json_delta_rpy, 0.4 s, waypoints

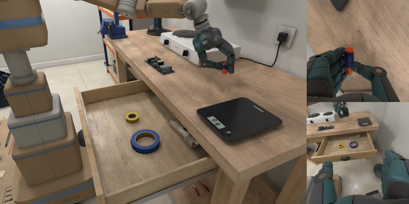R 654 8 333, 3 82 -57, 99 -9 -9, 156, tips 0 -96 181, 43 93 184, 14 93 184, -14 93 184, -43 93 184. L 518 827 217, 27 37 -89, -53 -72 -46, 13, tips 0 -9 167, 43 -48 186, 14 -48 186, -14 -48 186, -43 -48 186. Camera 1160 247 564, -78 33 -54, 40 92 -1

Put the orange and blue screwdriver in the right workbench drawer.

{"right": {"position": {"x": 1.0, "y": 0.6, "z": -0.4}, "rotation": {"roll": -0.1, "pitch": 0.0, "yaw": 0.0}}, "left": {"position": {"x": -2.6, "y": -2.9, "z": 7.2}, "rotation": {"roll": -0.3, "pitch": 0.1, "yaw": 0.0}, "grip": 0.00, "thumb": {"thumb_x": 0.0, "thumb_y": -12.2, "thumb_z": -7.2}, "index": {"index_x": 0.0, "index_y": 13.9, "index_z": -2.1}, "middle": {"middle_x": 0.0, "middle_y": 13.9, "middle_z": -2.1}, "ring": {"ring_x": 0.0, "ring_y": 13.9, "ring_z": -2.1}, "little": {"little_x": 0.0, "little_y": 13.9, "little_z": -2.1}}}
